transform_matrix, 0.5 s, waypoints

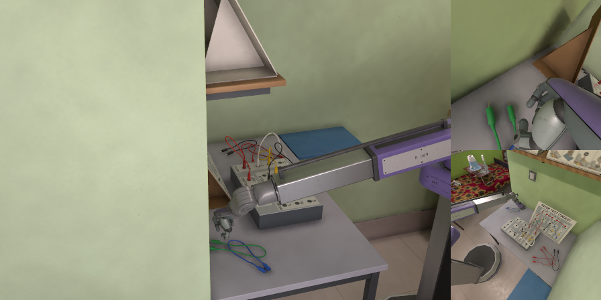R 730 -460 832, 10 2 -99, -16 -99 -3, 9, tips 18 28 104, 18 67 105, 6 36 87, -9 32 78, -18 32 70. Base. Camera 1577 698 1928, -53 -71 -47, -80 60 0
matrix: 0.981 -0.165 0.103 0.730 -0.167 -0.986 0.017 -0.460 0.099 -0.034 -0.995 0.832; gripper: 0.009; thumb: 0.018 0.028 0.104; index: 0.018 0.067 0.105; middle: 0.006 0.036 0.087; ring: -0.009 0.032 0.078; little: -0.018 0.032 0.070
base: 0.000 0.000 0.000

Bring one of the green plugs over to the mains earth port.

matrix: 0.972 -0.209 0.108 0.744 -0.211 -0.978 0.008 -0.465 0.104 -0.031 -0.994 0.795; thumb: 0.017 0.028 0.105; little: -0.017 0.032 0.070
